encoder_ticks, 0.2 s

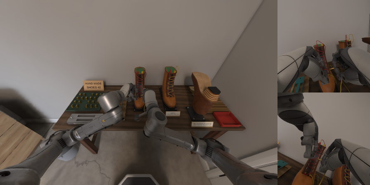R joints 28 26 -59 124 -40 -75 77, 584 -33 187, 73 17 -66, 67 -3 74, 0, tips 19 45 122, 20 58 123, 7 48 68, -11 46 61. L joints 32 30 -47 131 3 -72 79, 582 12 198, 32 -54 -78, -93 0 -37, 6, tips 17 -35 122, 18 -67 124, 7 -47 80, -11 -43 71. Torso joints 671. Base. Head 0 42. Camera 138 1 617, 74 0 -67, 0 -100 0
2366,2349,1376,3455,1590,1193,2923,0,19,45,122,20,58,123,7,48,68,-11,46,61,2410,2394,1518,3544,2081,1230,2949,6,17,-35,122,18,-67,124,7,-47,80,-11,-43,71,671,0,0,2048,2048,2525

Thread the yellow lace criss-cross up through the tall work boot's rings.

2361,2334,1378,3444,1569,1178,2930,1,19,50,120,20,55,122,7,48,69,-11,46,62,2410,2394,1518,3543,2081,1230,2949,5,17,-35,122,18,-67,124,6,-47,79,-11,-43,71,671,0,0,2048,2048,2525
